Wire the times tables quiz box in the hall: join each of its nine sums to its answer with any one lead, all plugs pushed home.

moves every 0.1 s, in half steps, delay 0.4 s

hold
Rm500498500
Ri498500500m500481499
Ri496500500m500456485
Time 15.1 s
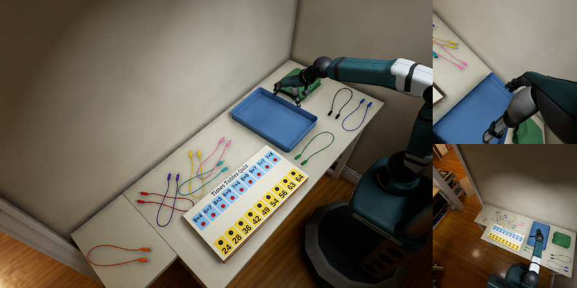C552 R558709470501600501425500566096t515488623i521606624m504606625e646638395

Ri495500500m501444462
Rm502458456
Ri498500500m502481468
hold
Rm501498493
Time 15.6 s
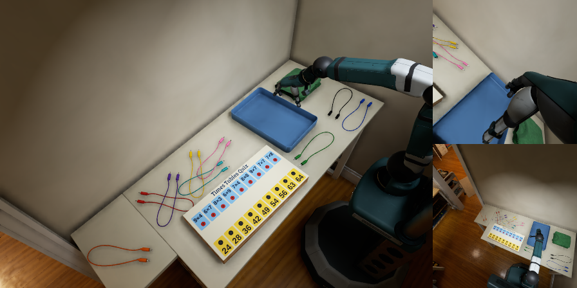C552 R558709470501600501425500566087t515488623i518605624m504574618e646638395

Rt500501500i499499500m500500495
R498490500t500511501i499489501
R496474500500498500500t500514501
R474468495504490498500t500514499i500485496
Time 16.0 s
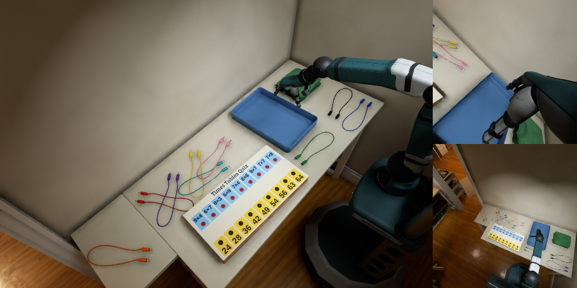C552 R558709470501600501425500566072t515488623i516605624m506544579e646638395

R441474487506478496500t500511493i500487489
R413502482508472494500t500513486i501486483
R399536479506472496500t500511485i501489487
R395558477506474498500t501512488i501490493
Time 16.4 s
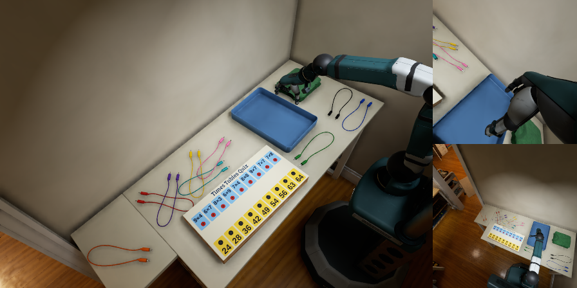C552 R557705470501600501424500565055t515499624i515595625m506544574e646638395

R395568475506476498500t501512494i501490498
R399572475506478498500t501508498i501494500
R401574475506480500500t501503500i501496500
R403578477506480500500
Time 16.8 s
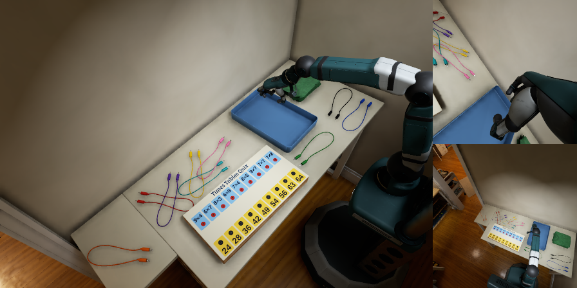C552 R539708467504600507413500549031t516515610i516577609m506544574e637640401

R405582477506480500500i500499500
R409588478506482500500t500501500
R417592480506482500500t499501499i500497499m500500499
R429596483508484500500t500501499i500500499m500499500
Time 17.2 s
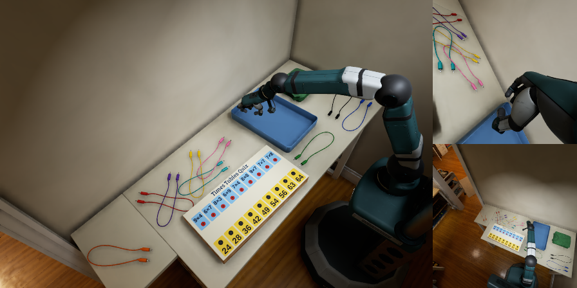C552 R517724463504599512406500534018t517524607i517569608m506544574e620647408

R443598485508484500500t500502500m500499500
R463584488506488500500i500501500m500500501
R482560493t500501500
R494532498
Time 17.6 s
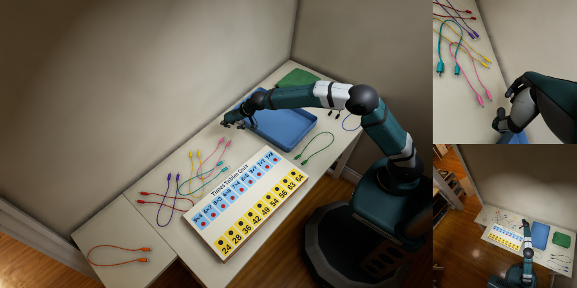C552 R498743459504598517402501521016t517524607i517567608m506544574e603659413

R498512500
hold
hold
R502502498
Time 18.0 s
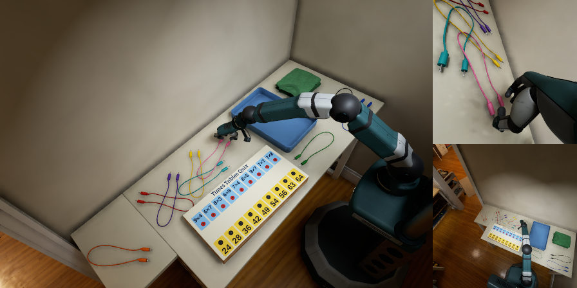C552 R492759458503598520401501514015t517526607i517568607m506543575e593669415

R504510498496506502500
R506520498492512502500
R508534498488516501500
R508540496486520503500
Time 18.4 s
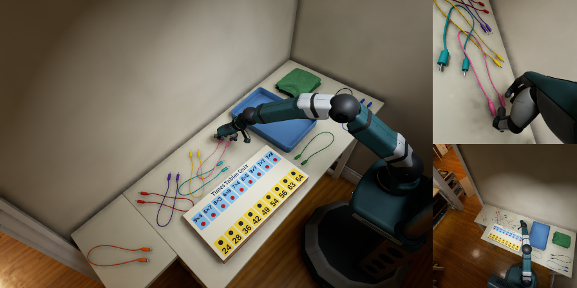C552 R491759458503598520401500514015t517526606i517568607m506543575e592670415

R502532498
R498522502496504500500t501505500i501496501
R494512502
R494504502i500495500
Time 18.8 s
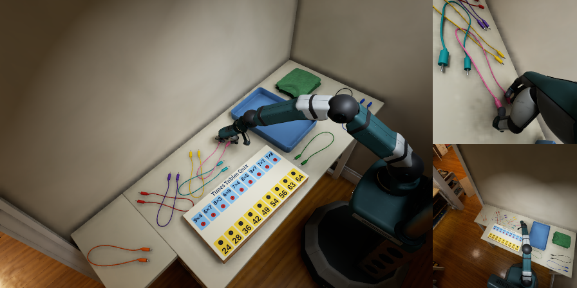C552 R493765457503599513403500524015t517526606i517568607m506543575e592671415

Ri500496500
R502502500502498500500t500501500
R502502500506494500500t500502500
R502500500510486498500t500499499i500498499m500500499
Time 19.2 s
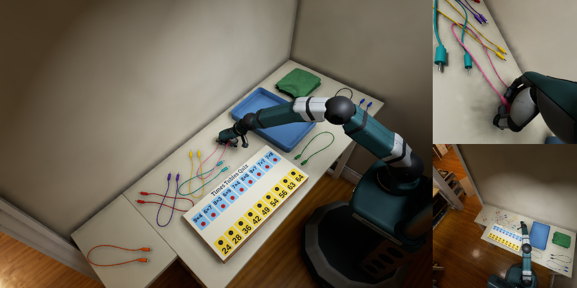C552 R492769457503599510404500527010t518529606i518565608m506543575e590674416

R500498498520474497500t500502498i501496498m500500497
R498498498528464497500t500501500i500500499m500500499
R500498498534460498500t500501501i500501501m500500501
R500500500538458500500i499502501
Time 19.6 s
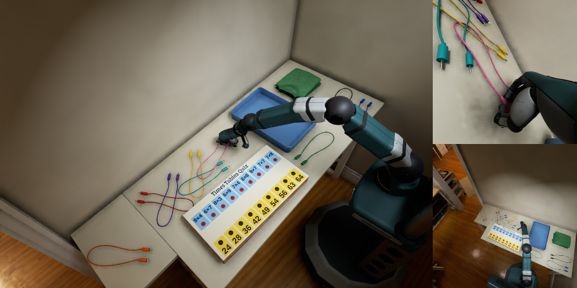C552 R492770457503599513403500524006t518532606i518562608m506543575e590674416

R500500500540460504500
R500500498538466506500
R502502498528476505500
R500504500518486503500t500505500i501495500
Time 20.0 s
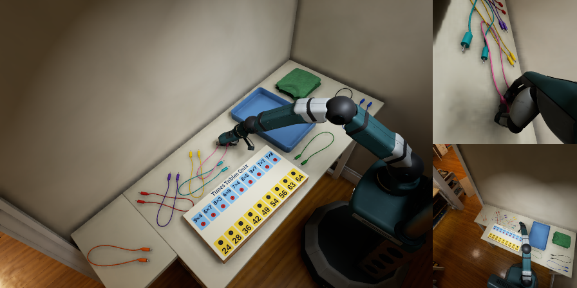C552 R492769457498594535400499497005t518532606i518561608m506543574e590672415

R500508500508494502500
R500510500502498500500t500503498i500497498
Rt501509495i501492495m500500497
R502508500t503515490i503487491
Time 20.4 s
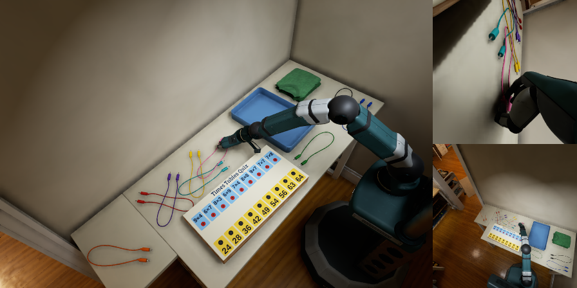C552 R491769458485582555403500474005t518532607i518562608m506543574e591670413

R502498500t503517491i503486492m500500497
R502486500t503517490i502485492m500500497
R500472500500500500500m500500497
R500462500t503516491m500500497
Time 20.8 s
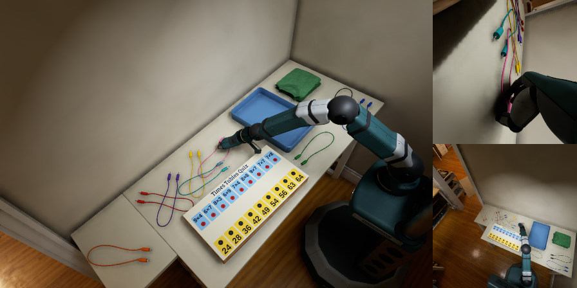C552 R491769458484581557404500472002t517535606i518559607m506543573e591671413

R500466500t502512493i500490494m500500497
R500474500t502507496i499494497m500500497
R500486500m500500497
Rm500500497
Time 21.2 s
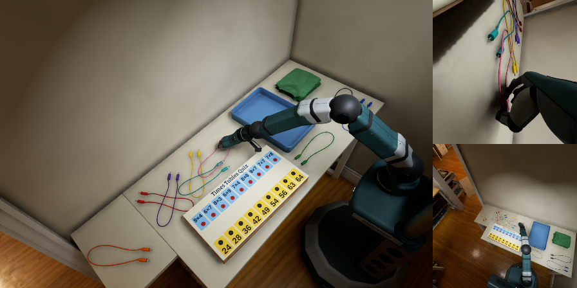C552 R491765458484581557404500472000t517536606i521559607m506543569e592669413

Ri500494497m500500497
hold
R500498500m500501499
R500486498496504502500
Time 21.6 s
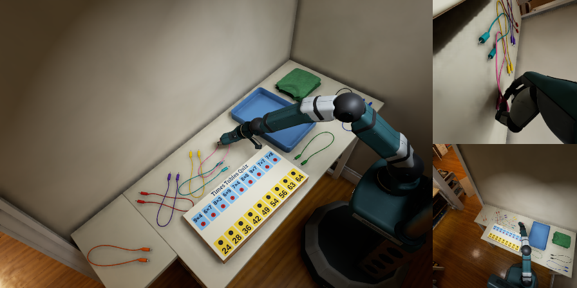C552 R491761458484581556404500472001t518535606i519559607m506544566e594666412

R500470496492508506500
R503458488481518511500
R505452478471526519500
R508452462463530522500
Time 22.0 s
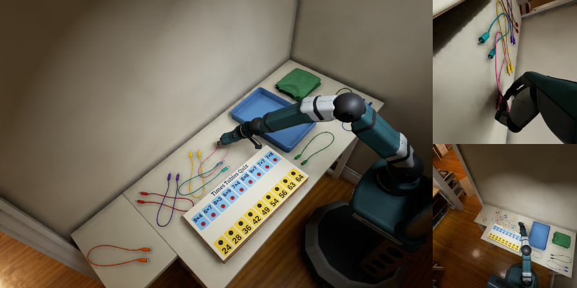C552 R491760458484581556404500473001t519535607i518559607m506544563e594666412

R508452450461530522500t501509495i501493497
R511456440459528522500t501510494
R511460432459526522500t501511493i502492496
R512464424457524522500t501513492i502490495
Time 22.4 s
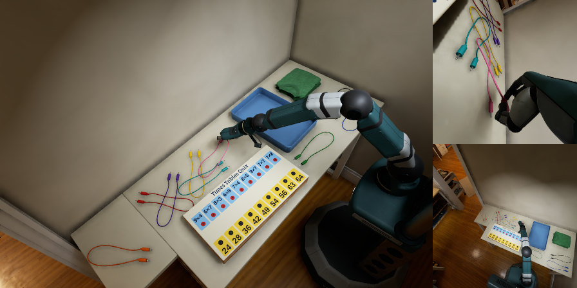C552 R492751454482588545402486489002t519535607i518559607m506544563e598662410

R514468421457522520500t501514492i502489494
R514472415457520520500t502514491i502488493
R514474415455518520500t501514492i502489494m500501499
R514478415453518518500t501510494i502492496
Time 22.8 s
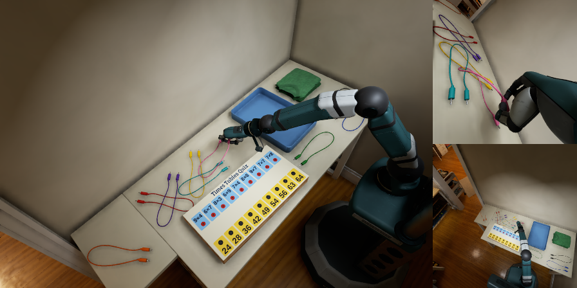C552 R494742439473594521406470516001t519535606i519559607m506544563e605654405

R514482415453516516500i501492496
R514486419453516516500t501508495i501494497
R514492423451516516500t500507496
R511500430449518516500
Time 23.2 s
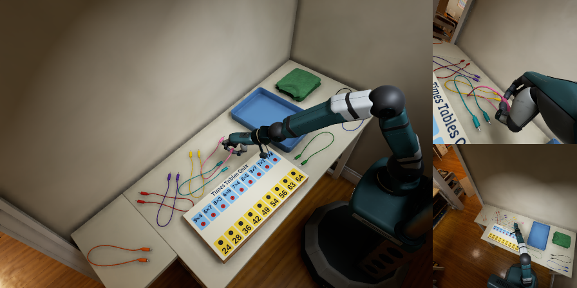C552 R496736420460591494416465541001t519536606i519559607m506545563e613648399

R509510440447518515500
R508522452449518514500t501508495i501493497
R508532466455516512500
R505534480468512508500
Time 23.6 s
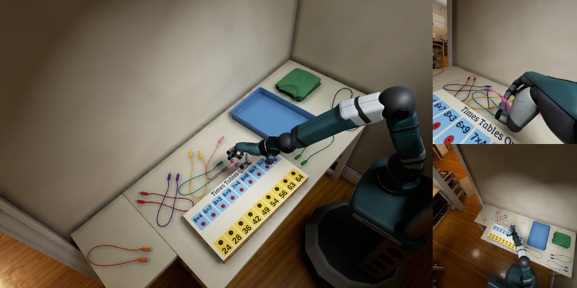C552 R499733403447579469426474562001t519536606i519559607m506545562e617646394

R501532488482506503500
R500520494492502502500
hold
hold
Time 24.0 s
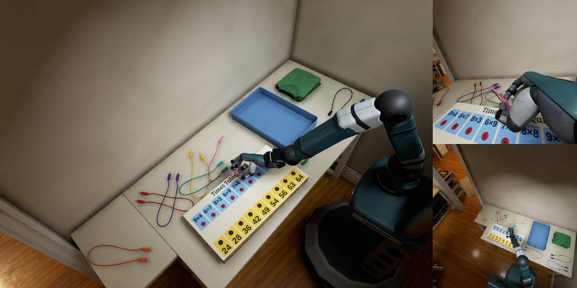C552 R500737393434559453437492577001t519536606i518559607m506545562e615647392

hold
R504506496500500506500
R508514490495500512500
R515528483493500522500
R521536479491500530500
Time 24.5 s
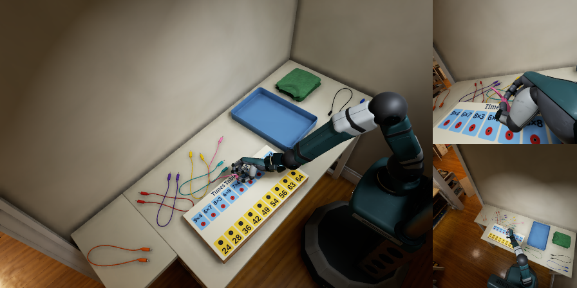C552 R500741392433555450439496579001t519536606i518559607m506545562e611649392

R517530483493500522500t501510494i502492496
R509520488t501512493i502490495
R504514494498498502500t501513492i502489494
R502514496t501514492i502488494
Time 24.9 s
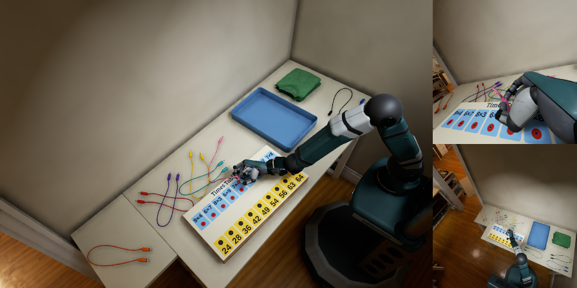C552 R502743390428547449439492579001t519536606i518559607m506545562e607651391

R500510498t501510495i501492497
Rt501508496i500493497
R500504502500500500500t500510495i499492496
Rt501512494i501490495
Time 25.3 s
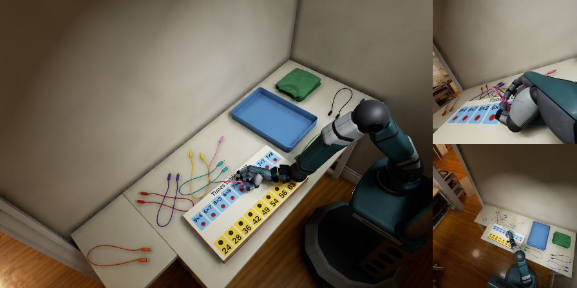C552 R504748388424538447440489579001t519536606i519559607m506545562e601655391

Rt501513492i502489494
Rt501514492
Rt501516490i501487492
Rt500518488i500485490
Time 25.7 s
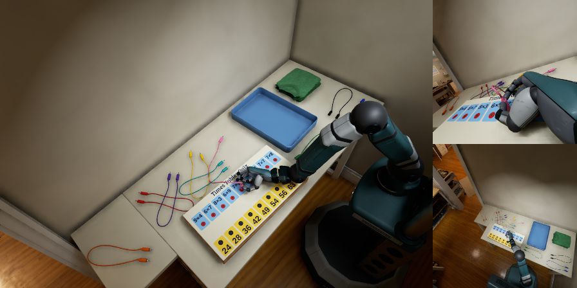C552 R504750387424538447440489579001t519536606i519558608m506545562e600656391

R498502500i501485491
R500506500t501518488
R502510500t501516490i502486492
R502516500t501518489i503485491
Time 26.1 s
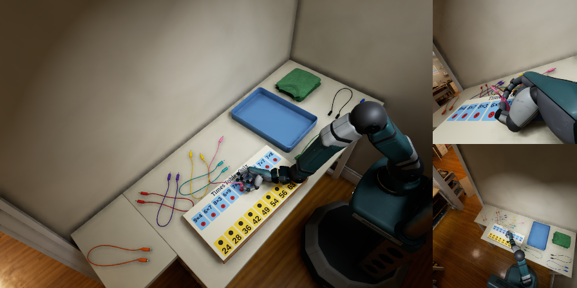C552 R504750387424538447440489579001t520536606i521558607m506545562e600656391

R502522498
R502522500
R504524500i503484491
R504524498
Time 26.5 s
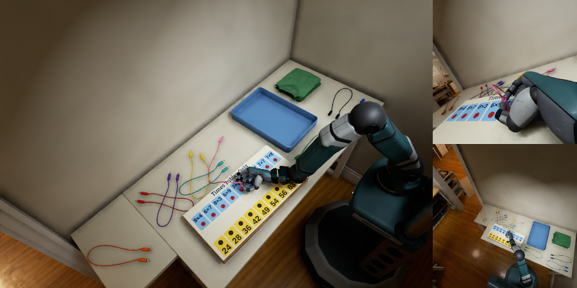C552 R504750387424538447440489579001t520536606i519558607m506545562e600657391

R502518498
R502518500i503483490
hold
hold
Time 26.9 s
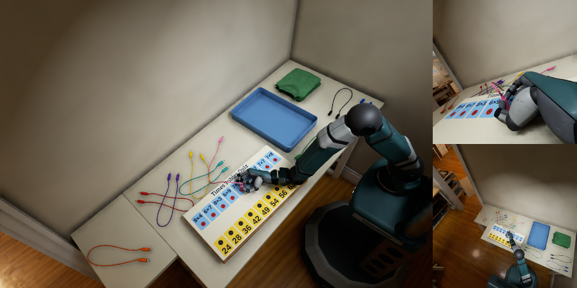C552 R504753387424538447440489579000t521537606i518559608m506545562e597659391

hold
R502508500t498512493i501487493
R500500500t499504498i500495498
R500498500t500499500i500501500
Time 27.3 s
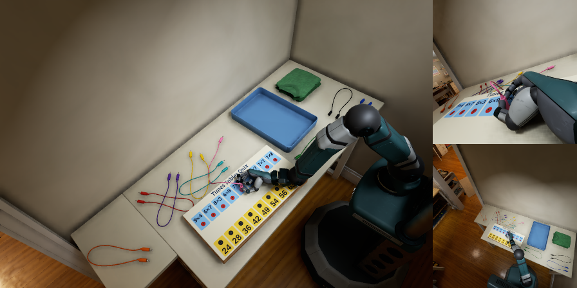C552 R504754387424538447440488579000t523538606i520559608m506545562e597659391

R502498502t501496501i501503500
R506492504t501495501i500505499
R514480509500502500500t497489500i499512499m500499505
R521450517504502498500t496491500i499510500m500499506
R521424527510502494500t495492501i498506500m500500506
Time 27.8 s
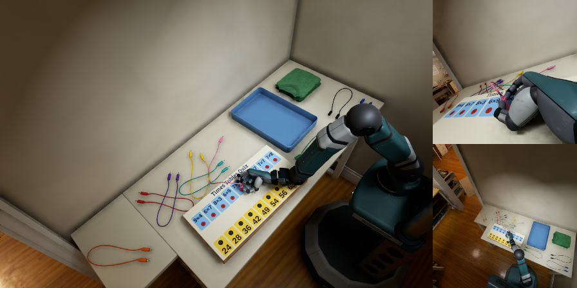C552 R504753387424538447440489579001t522537606i518559608m506545562e598659391

R506420540527500483500t497496500i499501500m500500506
R487430555541496474500t498498500m500500505
R474454575546496468500m500499505
R467482593544496468500
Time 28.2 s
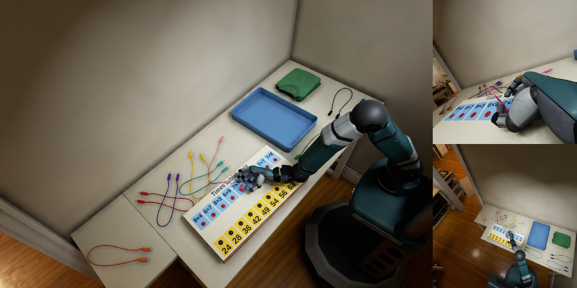C552 R507748390424539449441488580015t521527606i518570607m506544566e603654392

R465504606540496468500
R464516612538496468500
R464524616534494470500
R462530618532494469500
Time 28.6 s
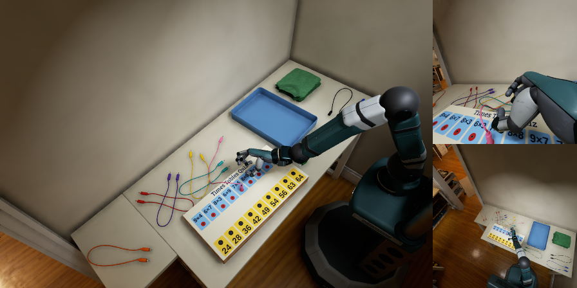C552 R506735402433564462437479574019t517524607i517571608m506544573e619645393

R462534616528490469500
R464540614528488467500t500504500i500495500
R465544608526482467500t500505499i501496499m500500499
R465548602526478465500t500504500i500496500m500500501
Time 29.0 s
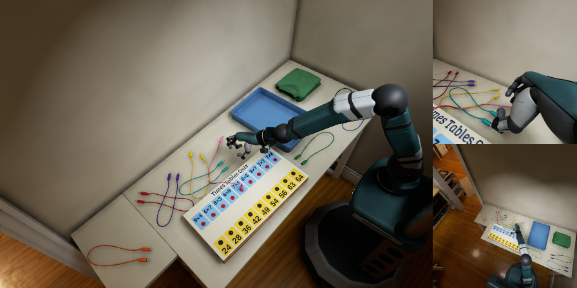C552 R498738425453586480428475565019t517523607i517571608m506544574e613648400

R470552587524474465500t500504498i501496498m500500499
R477552567522470467500t500501500i500499501m500500501
R486544543515476477500t500502499i501496499m500500499
R495534522509484486500t500497501i500501501m500500501
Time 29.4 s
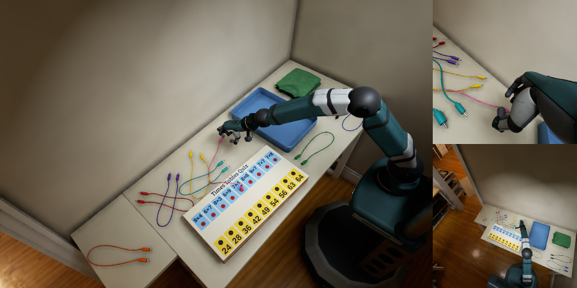C552 R491747450477597495417483553015t517526607i517568607m506544574e601659410

R500518508504492494500t500498501
Ri499502501
hold
hold
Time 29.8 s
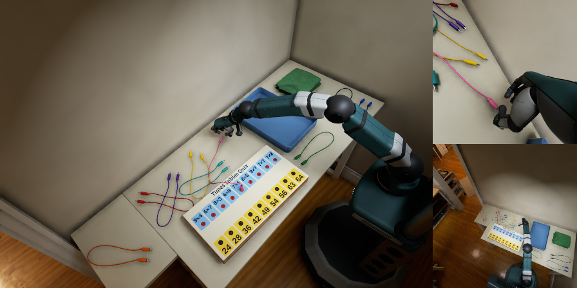C552 R487758465501600508406498534010t517529606i518565607m506544574e590675419

R494510498
R490522496
R492520496500498500500
R496512496
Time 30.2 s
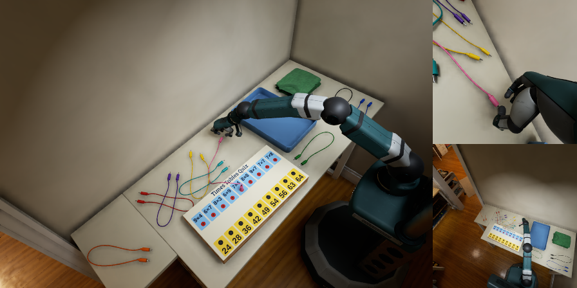C552 R487760466504599510405500530012t517527607i517566608m506544575e589678419

R496512498
R494518498
R494522498
R494524496
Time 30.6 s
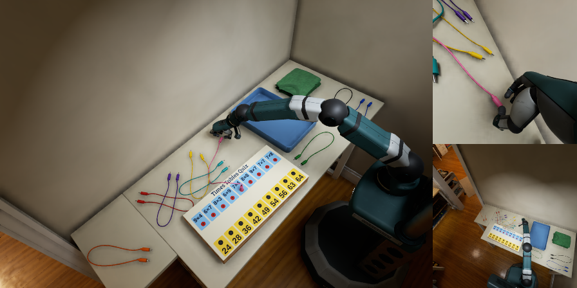C552 R485764465504599510404500530012t517527607i517566608m506544575e587680420

R494522496
R496520498
R496516498
R498512498500498500500
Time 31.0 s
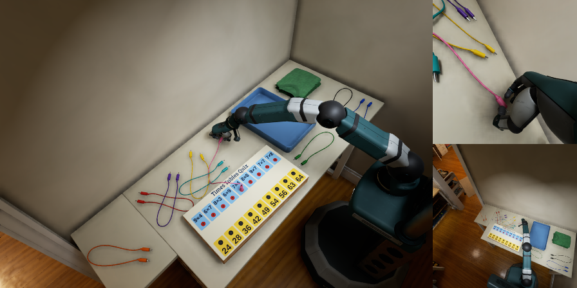C552 R484768465503599510404500529012t517527607i517566608m506544575e586682420

Ri500501501
hold
Ri500502501
Rt501500500
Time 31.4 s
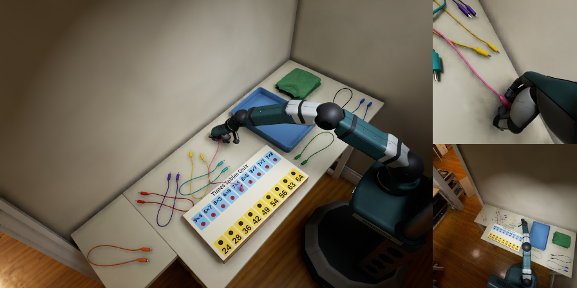C552 R483770464503599510404500529012t517527606i518565607m506544575e585685420

R500510500t501505500i500497501
R500502500t501507498i500495499m500500498
R500496500t502513495i502489496m500500497
R502496502504494498500t502517492i503485492m500500497
R502494502510488498500t501512495i502489495m500500497
R500498500518478499500t501508497i501493497m500500497
R498500500524468497500t500502499i500496499m500500497
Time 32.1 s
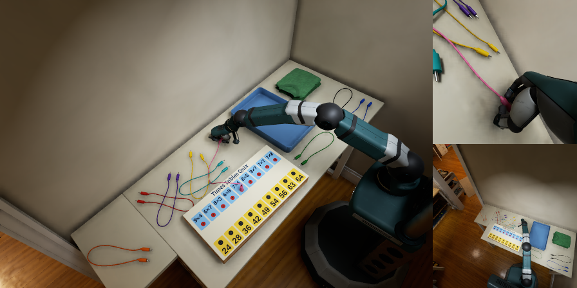C552 R483770464503599510404500529008t517531606i518563607m506544574e585685420

R500500500530462497500t500498501i500500501m500500497
R500498498534460498500t500496501i500502501m500500497
R500498498538462502500m500500497
R500500498538464504500t500501500i500498500
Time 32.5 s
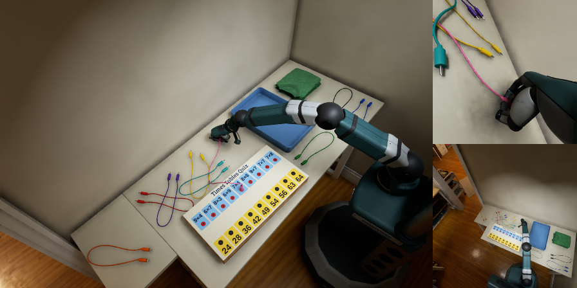C552 R483770464503598518402499519000t518537604i518559606m506544570e585683419

R502500498538468506500t500501500i500499500m500500501
R500500498536472508500t500502500i500498500
R500504498526480507500m500500503
R500506500516488505500m500500503
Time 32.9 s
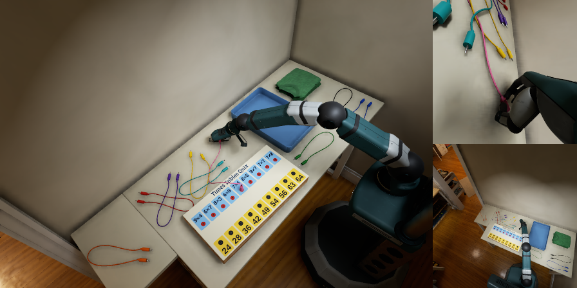C552 R482769465495591542400499490004t518534605i518561607m506544566e586681418

R500508500508494502500t500504499i501496499m500500502
R502510500t500507497i501493497m500500499
R502512502t501511495i502490495m500500497
R502510502t502513494i502488494
